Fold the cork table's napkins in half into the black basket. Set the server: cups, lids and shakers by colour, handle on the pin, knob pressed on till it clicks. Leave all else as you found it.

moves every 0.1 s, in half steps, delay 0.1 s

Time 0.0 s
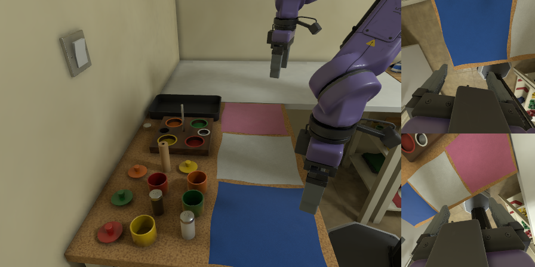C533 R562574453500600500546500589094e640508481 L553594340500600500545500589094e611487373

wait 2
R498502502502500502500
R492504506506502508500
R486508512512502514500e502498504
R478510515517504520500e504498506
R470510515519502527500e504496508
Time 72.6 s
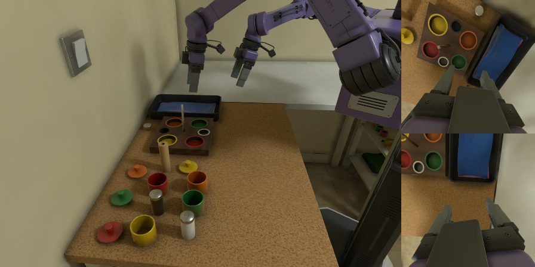C533 R535597493469595495483500599083e622536541 L492591463487599498482499598063e562496425

R535490519500476500500e533508533 L563484404502478488500
R533492517500478500500 L557486402502478488500
R524494513500484500500 L541494399502480490500
R516496510500488500500 L523504395502480492500
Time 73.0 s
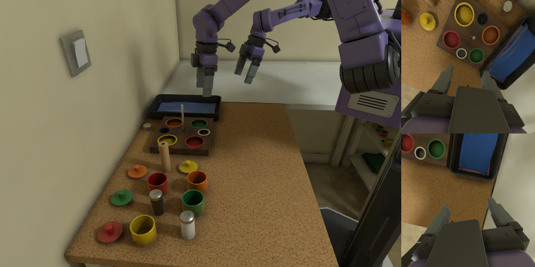C533 R540595496470595491470500595092e627537546 L502589447493600499470499595069e569488415

R508498506 L503514392500482494500
L491520390500482496500
L485522390500482496500
L485524388500482498500
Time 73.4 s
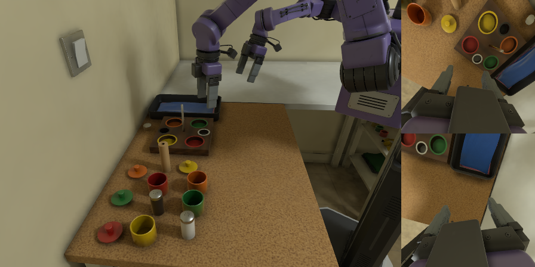C533 R541595497470595490468500595092e628537547 L502592429496600499460499592069e568487407

L485524390500484498500
L485522388500484498500
L485522390500484498500e481506449
L485522388500484498500
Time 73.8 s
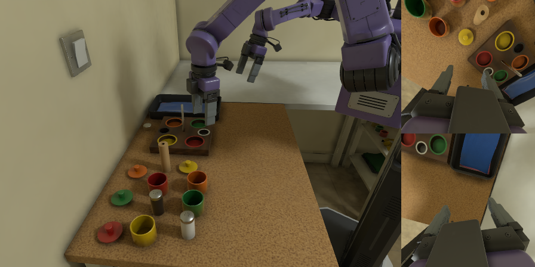C533 R541595497470595490468500595092e628537547 L500595411497600499451499587069e565487399

L485524390500484498500
L483522390500484500500
L483522390500482500500e477512473
L485522390500482500500e475514479
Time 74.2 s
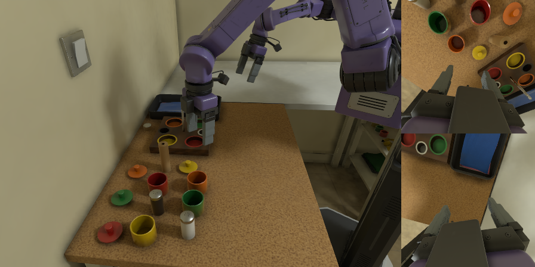C533 R541595497470595490468500595092e628537547 L497599392498600500443499582069e561489391

L485522388500484498500e470518487
L485522390500484498500e467522479
L485524394500484498500
L485528402500486498500e467526471
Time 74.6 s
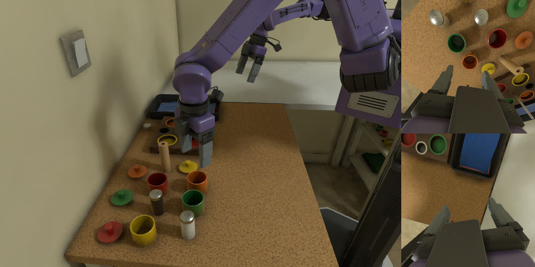C533 R541595497470595490468500595092e628537547 L495603374500600500435500576069e556492387

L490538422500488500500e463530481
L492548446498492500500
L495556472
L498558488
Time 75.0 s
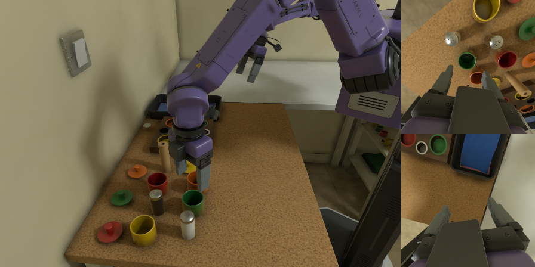C533 R541595497470595490468500595092e628537547 L493611363500600500431500572069e550498384

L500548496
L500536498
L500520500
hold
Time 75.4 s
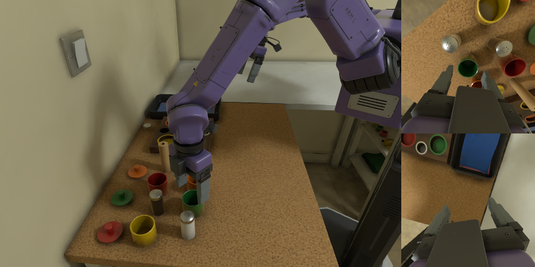C533 R541595497470595490468500595092e628537547 L493618362500600500431500572069e546501383

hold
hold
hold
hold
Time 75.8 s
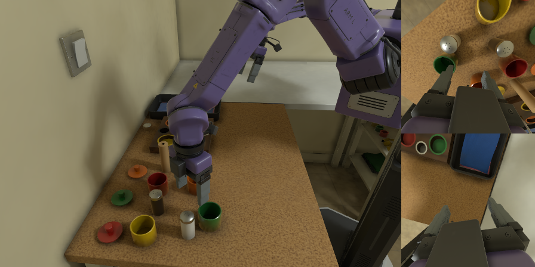C533 R541595497470595490468500595092e628537547 L493618362500600500431500572069e546501383

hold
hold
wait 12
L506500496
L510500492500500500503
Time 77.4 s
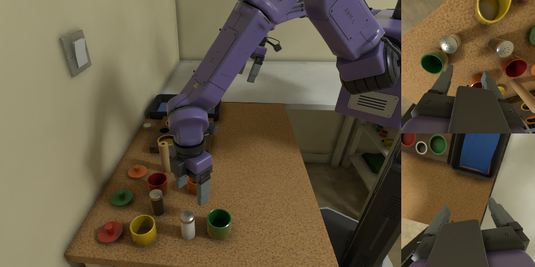C533 R541595497470595490468500595092e628537547 L493618362500600500431500572069e546501383

L520502483
L525502475
L535502465
L541502459
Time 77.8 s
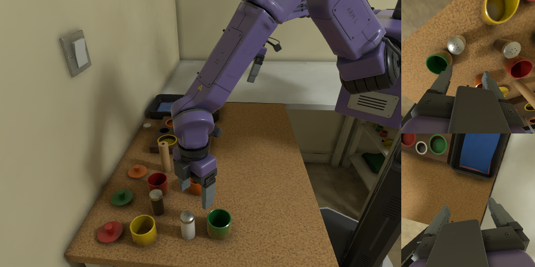C533 R541595497470595490468500595092e628537547 L497618359500600500431500572072e548500381

L545502455
L545504457
L543504459e510494490
L537502465e504496502
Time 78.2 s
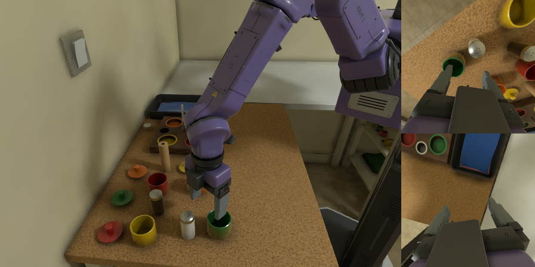C533 R541595497470595490468500595092e628537547 L504619352500600500431500572072e551499377

L527500471e500498508
L519500481e498500506
L512500490e498500504
L506500494e498500504
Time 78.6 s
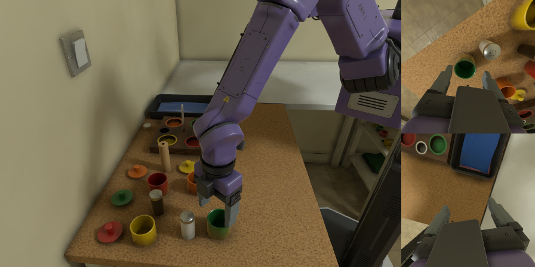C533 R541595497470595490468500595092e628537547 L508619348500600500431500572072e551498378

hold
L500500500
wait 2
L500504500
L500510500
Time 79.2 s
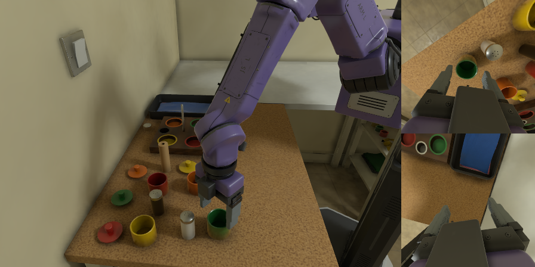C533 R541595497470595490468500595092e628537547 L508619347500600500431500572072e551498378

L500518500
L500526498
L500532498
L500532498
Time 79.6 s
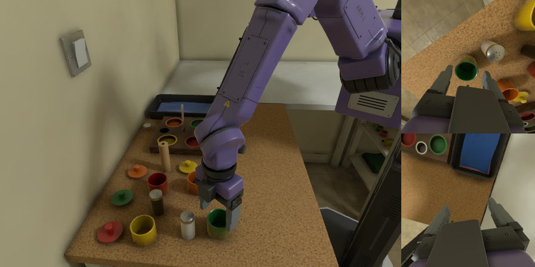C533 R541595497470595490468500595092e628537547 L508622347500600500431500572072e549500377

L500528498
L500520500
hold
hold
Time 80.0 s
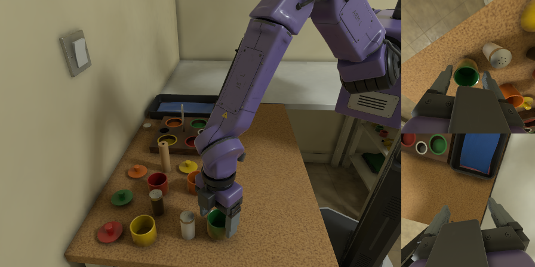C533 R541595497470595490468500595092e628537547 L508627347500600500431500572072e547503375

L500500500
L500500500500500500497
hold
L500500500500500500497
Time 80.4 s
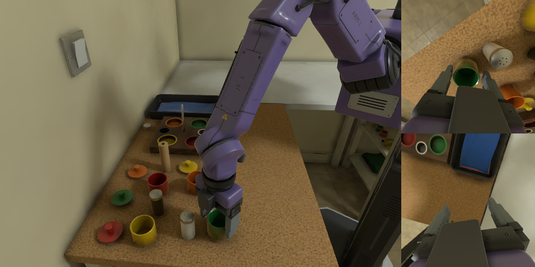C533 R541595497470595490468500595092e628537547 L508627347500600500431500572069e547503375

hold
L500500500500500500497
hold
L500500500500500500497
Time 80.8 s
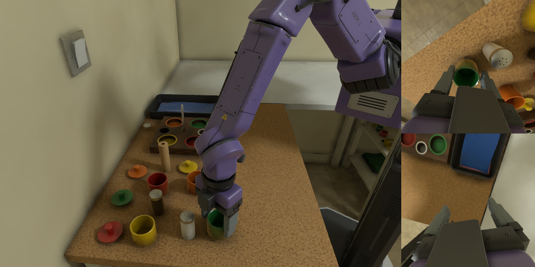C533 R541595497470595490468500595092e628537547 L508627347500600500431500572063e547503375

hold
L500498500500500500497
hold
L502498500500500500497
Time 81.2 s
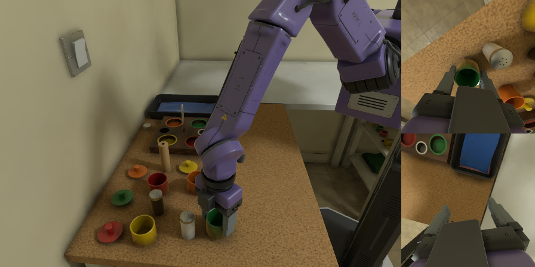C533 R541595497470595490468500595092e628537547 L508627347500600500431500572057e547503375

L502500500
L500500500500500500497
L500500500
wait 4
L500494500
L500486500
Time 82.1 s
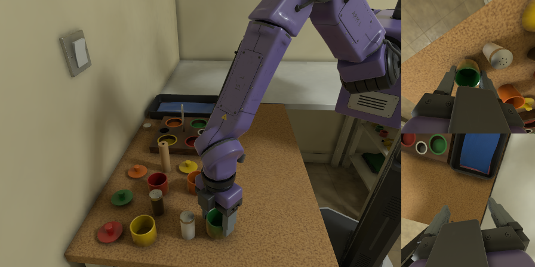C533 R541595497470595490468500595092e628537547 L508627347500600500431500572055e547503375

L500470500
L502458504
L502448514
L505444528
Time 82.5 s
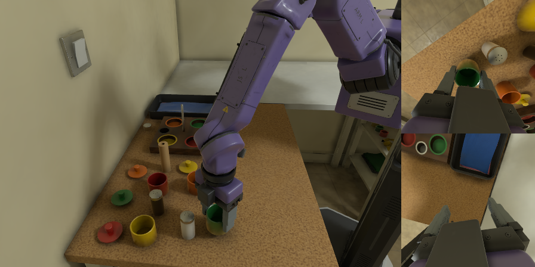C533 R541595497470595490468500595092e628537547 L508621348500600500431500572055e550499377

L507448550
L512456572
L515466592
L515472604
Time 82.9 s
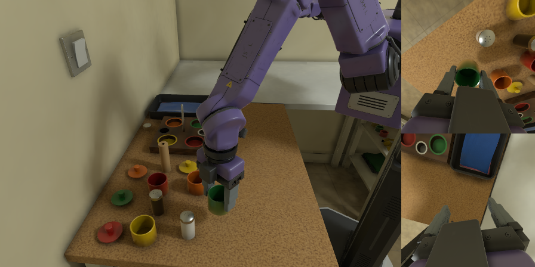C533 R541595497470595490468500595092e628537547 L510613358500600500431500572055e555493386

L513476612
L511480614
L505486614
L499492614
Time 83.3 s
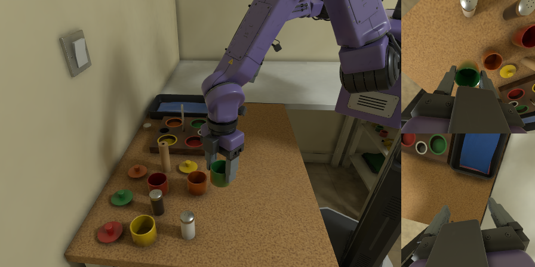C533 R541595497470595490468500595092e628537547 L511610377500600499431501572055e560490398

L495496616
L493498616
L491500616
L489500616
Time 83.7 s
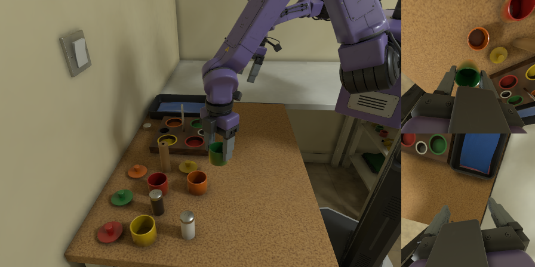C533 R541595497470595490468500595092e628537547 L510609396500600499431501572055e563490409

L489500618
L489498618
L489498616
L489498616
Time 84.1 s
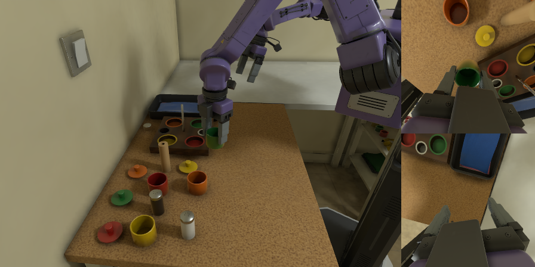C533 R541595497470595490468500595092e628537547 L508609413500600499431501572055e564491417

L489500616
L489500616
L487500614
L483502611
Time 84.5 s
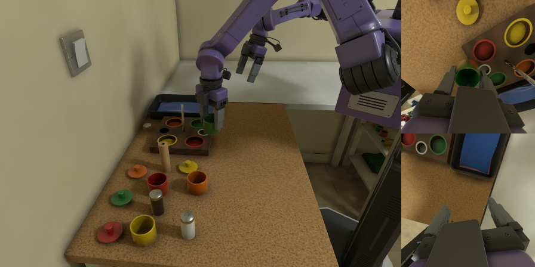C533 R541595497470595490468500595092e628537547 L506609435500600499431501572055e566496428

L477504601
L469506593
L462510581
L458514569
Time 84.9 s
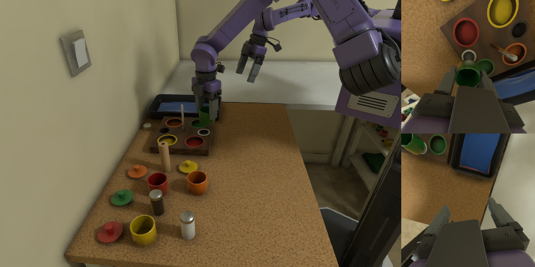C533 R541595497470595490468500595092e628537547 L501610451500600499431501572055e564502435

L464520555
L469524541
L481526527
L490526514
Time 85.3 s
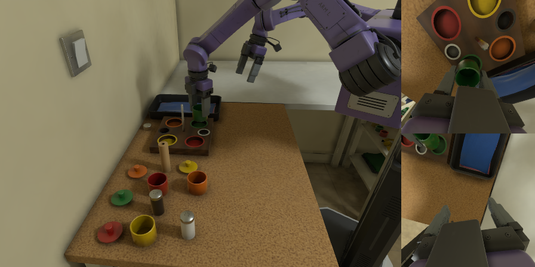C533 R541595497470595490468500595092e628537547 L496614459500600499431501572055e559508438

L496522506
L500516502
L500508500
hold
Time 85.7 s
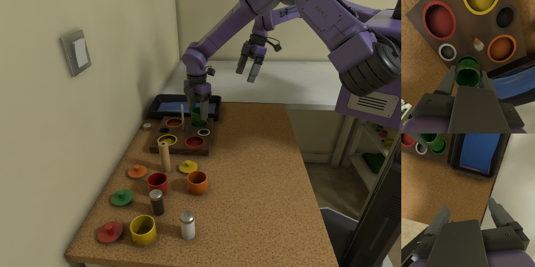C533 R541595497470595490468500595092e628537547 L495617460500600500431500572055e558510439

hold
hold
L500502500
L500504500
L500508500
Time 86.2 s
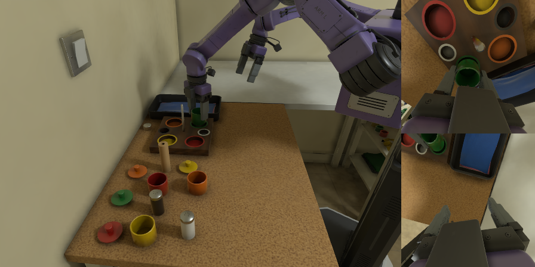C533 R541595497470595490468500595092e628537547 L495618460500600500431500572055e557510439

L500512500
L500516500
L500518500
L500520500
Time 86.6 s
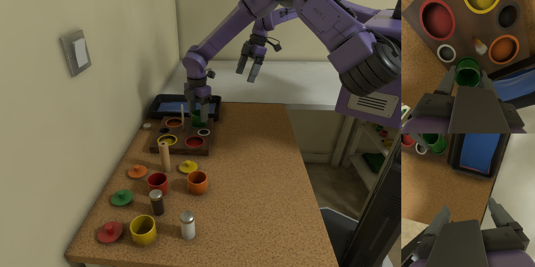C533 R541595497470595490468500595092e628537547 L495620460500600500431500572055e556512440

L502520500
L502516500
L500512500
hold
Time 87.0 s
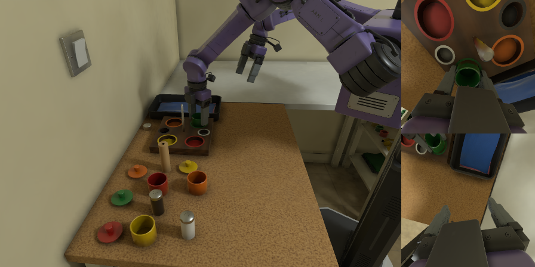C533 R541595497470595490468500595092e628537547 L495623460500600500431500572055e556513440

hold
hold
L500504500500500500516
L500500500
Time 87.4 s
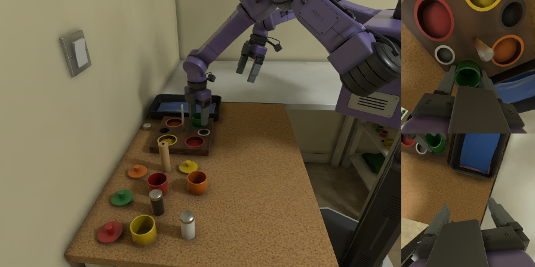C533 R541595497470595490468500595092e628537547 L495623460500600500431500572060e555513440

L498496500
L500492500
L500488500
L500484500
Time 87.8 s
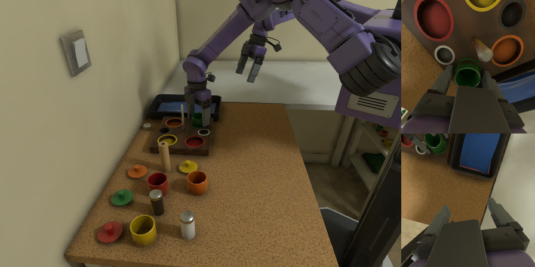C533 R541595497470595490468500595092e628537547 L495623460500600500431500572071e556513440

L500472500
L502462498e518480497
L506452490500502500500e524472493
L511448480500506500500
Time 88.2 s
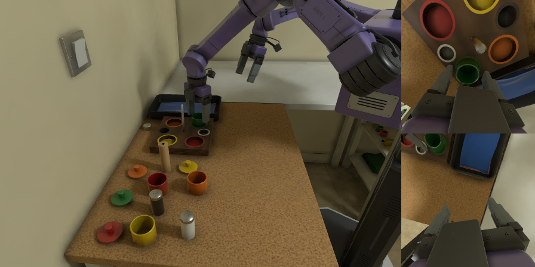C533 R541595497470595490468500595092e628537547 L495617459500600500431500572071e558510439

L519452463500512500500
L527460449500518500500
L532470433500522500500
L534476421500526500500
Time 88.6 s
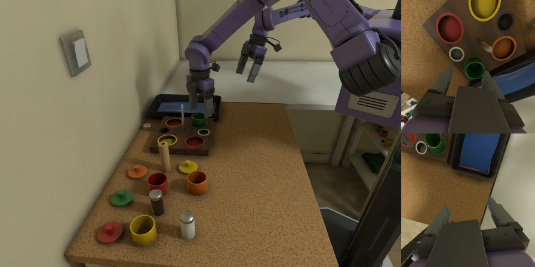C533 R541595497470595490468500595092e628537547 L499610452500600500438500578071e563502435

L528482413500528500500
L519488407500530498500
L507494402498532498500
L497500396498532500500
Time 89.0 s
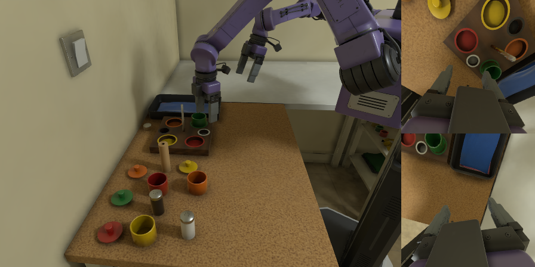C533 R541595497470595490468500595092e628537547 L503607437500600500452500588071e564495425

L489504394498532500500
L487506392500534500500
L485506390500534500500
L483506390500534500500
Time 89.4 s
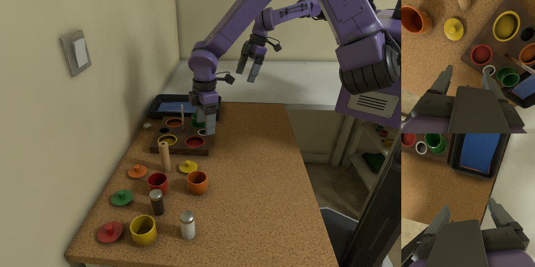C533 R541595497470595490468500595092e628537547 L501608419500600501470499595071e560493414

L483506390498534500500
L483508392498534500500
R500500500 L483506392498534500500
L483508392498532500500
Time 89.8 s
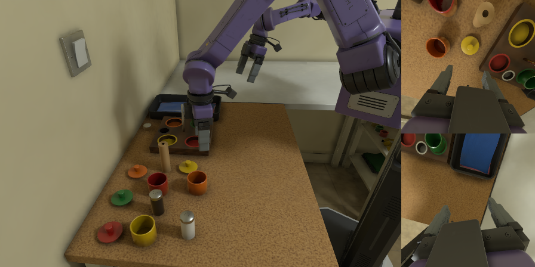C533 R541595497470595490468500595092e628537547 L499609403500600500487500599071e557493405

L485510398498530500500
L485514408500528500500
L490522426500522500500
L492530446500516500500
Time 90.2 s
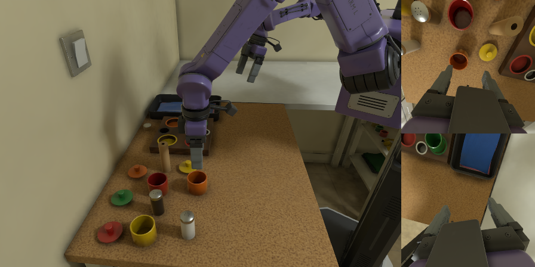C533 R541595497470595490468500595092e628537547 L496611385500600501506499600071e553495390

L495534468498510500500
L498536486
L500530496
L500522500
